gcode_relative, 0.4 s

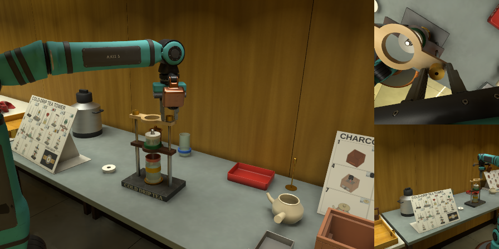R 459 -337 308, 0 1 -100, 56 -83 -1, 36. Base. Camera -437 -763 610, 88 35 -32, 37 -93 1

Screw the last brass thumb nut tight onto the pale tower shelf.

G91 G1 X0.7 Y-0.3 Z-0.7 A0.2 B0.1 C47.5 S36.3
